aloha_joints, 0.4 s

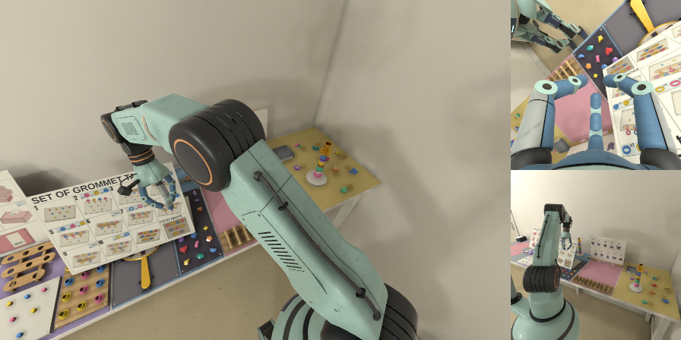R joints -29 42 66 4 86 7, 462 284 1054, -33 -5 -94, 88 35 -33, 26, tips 0 -22 146, 18 10 146, -18 10 146. Torso joints 310. Base. Head -25 47. Camera 42 176 1562, 62 -29 -73, -42 -91 0
[-0.500, 0.731, 1.155, 0.074, 1.496, 0.123, 0.19, 0.000, -0.022, 0.146, 0.018, 0.010, 0.146, -0.018, 0.010, 0.146, 0.310, 0.000, 0.000, 0.000, -0.436, 0.821]

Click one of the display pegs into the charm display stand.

[-0.407, 0.637, 1.604, 0.026, 1.047, -0.345, 0.20, 0.000, -0.023, 0.147, 0.019, 0.011, 0.147, -0.019, 0.011, 0.147, 0.310, 0.000, 0.000, 0.000, -0.436, 0.821]
